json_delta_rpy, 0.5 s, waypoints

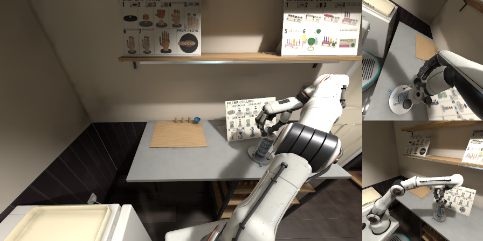R 458 -413 1129, 0 1 -100, 53 85 1, 16, tips 21 48 176, 33 85 178, 9 85 178, -14 57 94, -30 56 84. Base. Camera 28 139 1553, 81 -14 -57, -17 -99 0

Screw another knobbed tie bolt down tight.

{"arm": {"position": {"x": -2.0, "y": 2.0, "z": -15.4}, "rotation": {"roll": 0.1, "pitch": 0.1, "yaw": -7.0}, "thumb": {"thumb_x": 0.0, "thumb_y": -0.2, "thumb_z": 0.0}, "index": {"index_x": 0.2, "index_y": 0.5, "index_z": 0.1}, "middle": {"middle_x": 0.0, "middle_y": 0.2, "middle_z": 0.1}, "ring": {"ring_x": 0.0, "ring_y": 0.0, "ring_z": 0.1}, "little": {"little_x": 1.0, "little_y": 0.1, "little_z": -0.4}}, "base": {"forward": 0.0, "left": 0.1, "turn_left": 0.0}}
